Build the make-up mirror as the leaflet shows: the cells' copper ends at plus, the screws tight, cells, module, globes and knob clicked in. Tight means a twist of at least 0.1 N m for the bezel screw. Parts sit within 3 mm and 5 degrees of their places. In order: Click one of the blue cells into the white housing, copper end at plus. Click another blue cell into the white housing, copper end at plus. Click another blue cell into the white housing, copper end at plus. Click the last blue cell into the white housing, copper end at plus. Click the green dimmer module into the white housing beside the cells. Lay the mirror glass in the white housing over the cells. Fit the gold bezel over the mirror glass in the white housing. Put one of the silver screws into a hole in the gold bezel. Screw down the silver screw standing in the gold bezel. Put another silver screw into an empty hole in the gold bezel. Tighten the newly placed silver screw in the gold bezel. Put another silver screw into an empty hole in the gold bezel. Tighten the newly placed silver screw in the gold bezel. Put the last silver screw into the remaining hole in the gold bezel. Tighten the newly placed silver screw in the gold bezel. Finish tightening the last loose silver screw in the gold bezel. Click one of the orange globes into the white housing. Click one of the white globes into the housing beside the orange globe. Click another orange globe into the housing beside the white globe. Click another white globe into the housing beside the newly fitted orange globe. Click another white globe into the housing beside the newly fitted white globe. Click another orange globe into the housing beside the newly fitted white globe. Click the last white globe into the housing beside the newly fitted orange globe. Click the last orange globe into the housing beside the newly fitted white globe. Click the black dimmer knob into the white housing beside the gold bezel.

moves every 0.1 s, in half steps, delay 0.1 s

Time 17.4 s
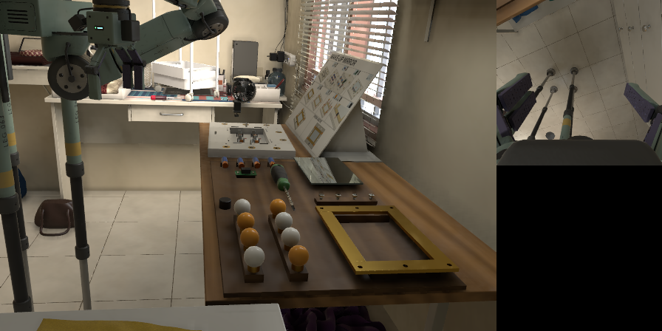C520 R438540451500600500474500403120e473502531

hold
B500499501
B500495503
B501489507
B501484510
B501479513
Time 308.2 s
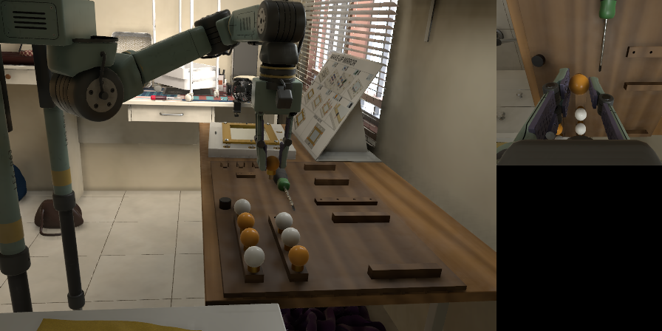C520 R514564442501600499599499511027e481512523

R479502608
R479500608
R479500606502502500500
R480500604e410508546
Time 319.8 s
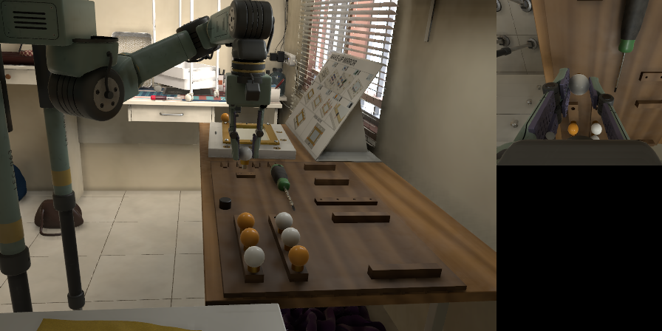C520 R501564455501600499599499512027e466517538

R500500608e402496542
R500500608e408508535
R502502606e408496525
R501500608502500500500e413492518
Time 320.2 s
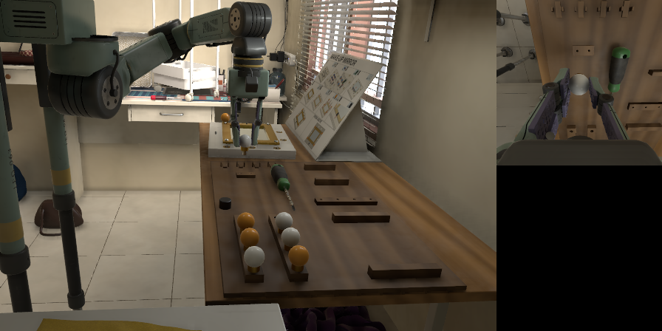C520 R501565478501600499599499511027e445520548

R500498606502502500500e424502514
R501500608e426490506
R501502608e432490503
R500500606e446506504
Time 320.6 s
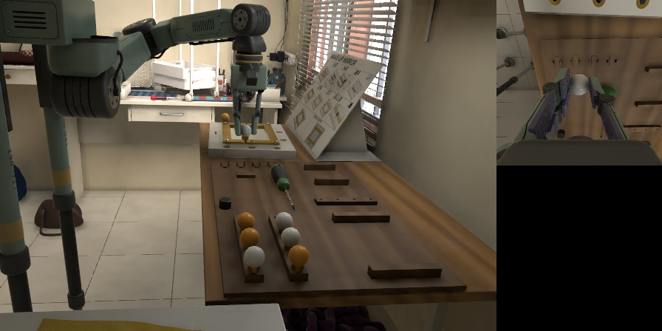C520 R502565502500600499600500510027e427519551

R500500608
R501500608502502500500e462496499
R502500606e467478494
R500500604e474488495
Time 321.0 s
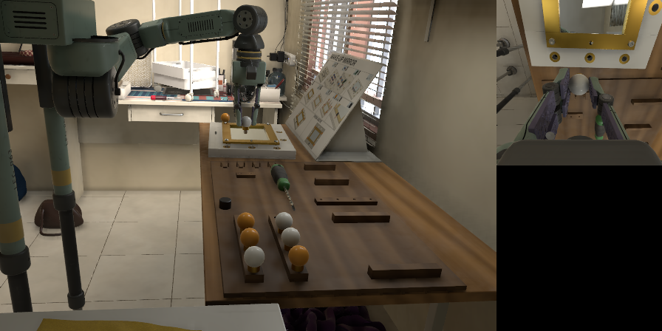C520 R502565525500600499600500509027e416520552

R501500608
R502500606
R502500604
R501500608502502500500
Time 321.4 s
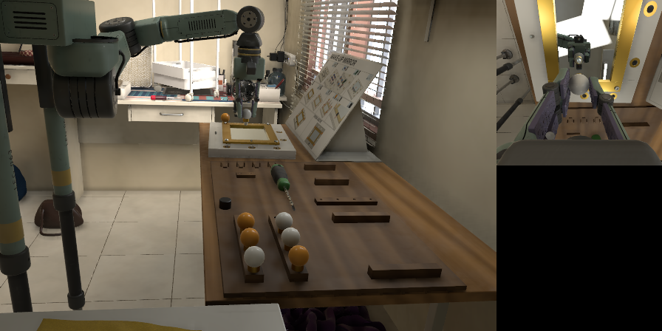C520 R502565548500600499600500509027e413520551

R502500604
R502502606
R502502604
R502504604
